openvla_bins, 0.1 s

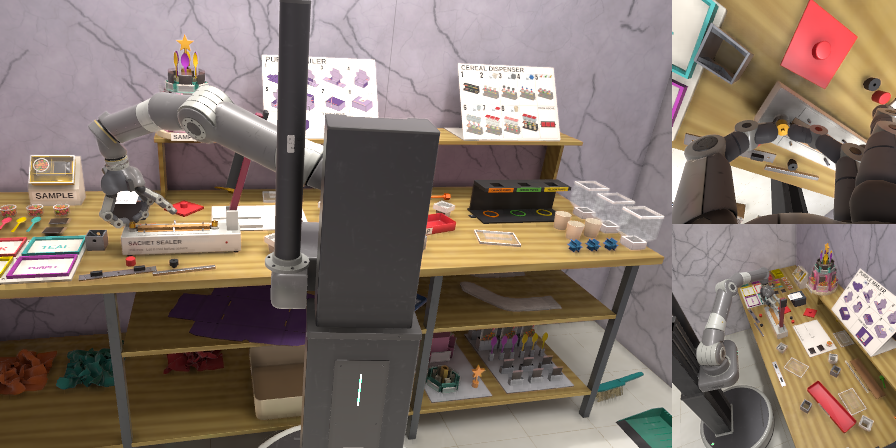R -595 -5 1539, 3 88 48, 72 -36 60, 11, tips 0 -20 158, 30 117 164, 0 15 160, -30 116 164. Base. Camera 739, 7 -91 -40

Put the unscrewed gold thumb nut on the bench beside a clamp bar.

128 127 128 131 90 111 0 128 128 128 128 126 130 128 128 128 128 126 129 128 128 128
